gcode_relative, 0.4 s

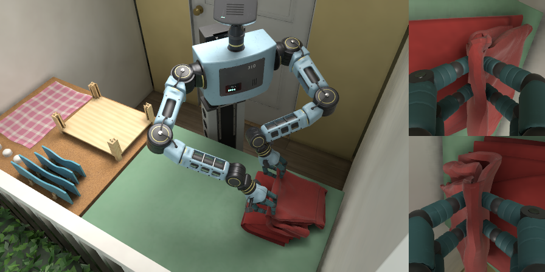R 556 -61 119, 39 51 -76, -46 -61 -64, 4, tips 19 -12 129, 19 8 128, -19 10 128, -19 -11 129. L 416 46 119, 30 40 -87, 52 69 50, 3, tips 18 11 129, 19 -8 128, -19 -9 128, -19 11 129. Base. Camera 1121 -461 1282, -65 18 -74, 33 94 -6

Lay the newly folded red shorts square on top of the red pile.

T1 G91 G1 X-7.9 Y-8.7 Z-11.5 A0.0 B0.0 C0.0 S0.0
T2 G91 G1 X-7.6 Y-8.9 Z-11.2 A0.0 B0.0 C0.0 S0.0
